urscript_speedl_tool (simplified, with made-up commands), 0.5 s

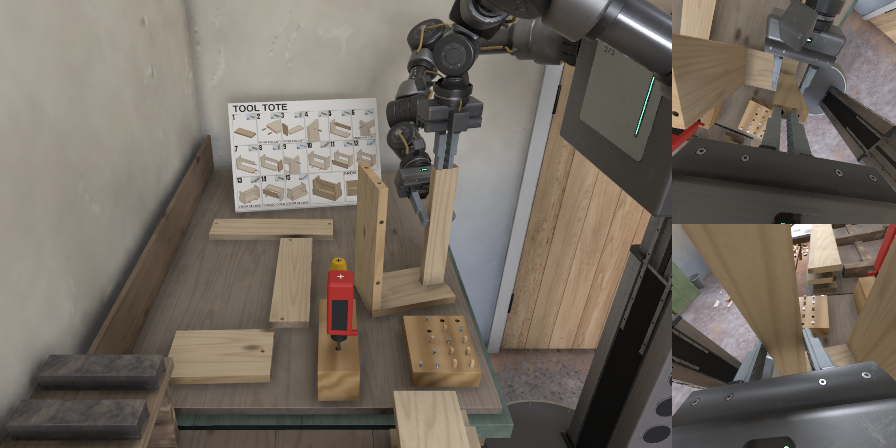R 216 542 952, 24 44 -86, -96 0 -27, 50. L 212 413 938, 0 100 0, 96 0 28, 10. Base. Camera 741, 0 51 86, 100 -1 0

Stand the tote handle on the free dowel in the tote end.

right: speedl(in_tool([0.001, -0.001, 0.001, 0.00, -0.01, 0.00]), a=5)
right: rq_move(103)
left: speedl(in_tool([-0.001, 0.001, -0.012, 0.00, 0.00, 0.00]), a=5)
left: rq_move(232)
set_base([0.000, 0.000, 0.000])
